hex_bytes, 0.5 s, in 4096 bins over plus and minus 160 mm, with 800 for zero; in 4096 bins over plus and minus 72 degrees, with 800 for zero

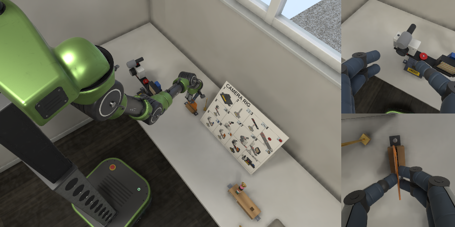R 130 1228 858, -5 100 -3, -80 -6 -59, 0, tips 0 -8 144, 12 7 146, -12 7 146. L -306 983 911, 39 64 66, 86 0 -50, 53, tips 0 36 146, 12 -35 146, -12 -35 147. Base. Camera 2124, 0 85 53, 100 0 0

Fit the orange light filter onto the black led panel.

6BC9F22CD7FD80A810FFF80080080080080080080080080080080080080080080091E800800800800800800800800800800800800
